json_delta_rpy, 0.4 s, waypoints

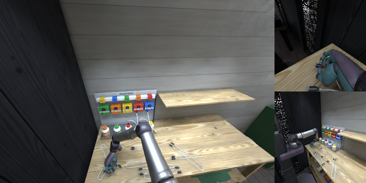R 398 287 35, -42 -26 -87, -53 85 0, 1, tips 17 34 106, 21 57 108, 6 43 67, -10 40 60, -21 40 54. Base. Camera 34 143 929, 87 -12 -47, -13 -99 0

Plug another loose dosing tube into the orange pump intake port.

{"arm": {"position": {"x": -0.6, "y": 0.0, "z": 5.6}, "rotation": {"roll": -0.1, "pitch": 0.2, "yaw": 0.0}, "grip": 0.00, "thumb": {"thumb_x": 1.1, "thumb_y": 10.2, "thumb_z": -5.2}, "index": {"index_x": -0.2, "index_y": -11.0, "index_z": -6.2}, "middle": {"middle_x": 0.0, "middle_y": 0.0, "middle_z": -3.0}, "ring": {"ring_x": 0.0, "ring_y": 1.0, "ring_z": -3.0}, "little": {"little_x": 0.0, "little_y": 1.0, "little_z": -2.0}}}
